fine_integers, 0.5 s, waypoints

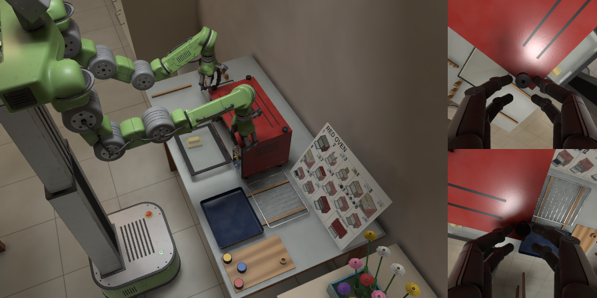R 598 -209 259, 0 0 -100, 30 -95 0, 32, tips 18 -24 146, 18 24 147, -18 24 147, -18 -24 147. L 604 169 257, 0 0 -100, -78 -63 0, 32, tips 19 24 147, 18 -24 147, -18 -24 146, -18 24 146. Base. Camera 197 -1133 1442, 21 60 -77, 93 -37 -5
59771,-20943,25852,-31039,-4831,6,3155,1837,-2355,14640,1842,2399,14665,-1842,2357,14652,-1842,-2351,14667,60433,16915,25747,-28313,13595,-28,3233,1860,2417,14673,1842,-2417,14676,-1842,-2372,14639,-1842,2404,14649,0,0,0

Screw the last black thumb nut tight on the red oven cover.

59656,-20522,25800,-31397,-903,43,1662,1837,-1592,14538,1842,1427,14506,-1842,1418,14454,-1842,-1412,14469,60838,17118,25800,-26381,17061,8,850,1860,1797,14672,1842,-1593,14581,-1842,-1645,14539,-1842,1662,14549,-8,-5,0
